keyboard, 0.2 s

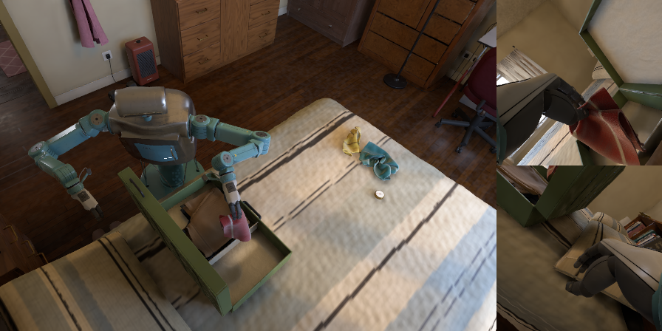R -579 1282 685, 10 99 -10, 70 -14 -70, 33, tips 15 22 125, 21 71 126, 4 71 126. L 27 1115 610, 18 89 -43, -35 47 81, 4, tips 16 -39 124, 21 -58 126, 4 -59 125. Base. Camera 1409, 6 79 61, 100 -7 0

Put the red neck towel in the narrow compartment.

L> d2 f4 s29 k1 q2 x4
